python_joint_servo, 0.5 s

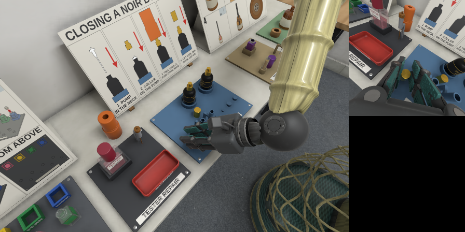R joints 117 -8 68 111 56 71 116, 600 342 46, 72 22 -66, 29 -96 0, 20. Torso joints 485. Base. Camera 478 563 524, 35 -43 -83, -79 -62 -2
arm.servo_j([2.038, -0.146, 1.187, 1.933, 0.979, 1.235, 2.024])
arm.gripper.move(0.020)
torso.move(0.485)
base.move(0.000, 0.000, 0.000)

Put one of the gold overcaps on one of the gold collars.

arm.servo_j([2.121, -0.078, 1.273, 1.940, 1.094, 1.237, 1.918])
arm.gripper.move(0.010)
